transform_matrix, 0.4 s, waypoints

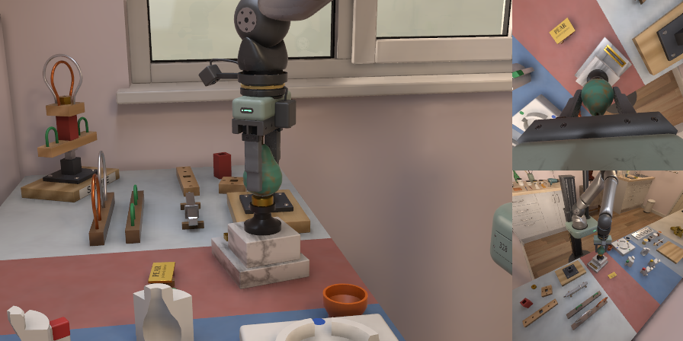R 496 -83 929, 0 0 -100, -53 -85 0, 57. Base. Camera 633 744 1170, -15 -95 -27, -99 15 -1
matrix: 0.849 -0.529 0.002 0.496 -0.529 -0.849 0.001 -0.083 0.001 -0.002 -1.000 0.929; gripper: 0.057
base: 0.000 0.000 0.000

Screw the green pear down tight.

matrix: 1.000 0.009 0.002 0.496 0.009 -1.000 -0.004 -0.082 0.002 0.004 -1.000 0.928; gripper: 0.069
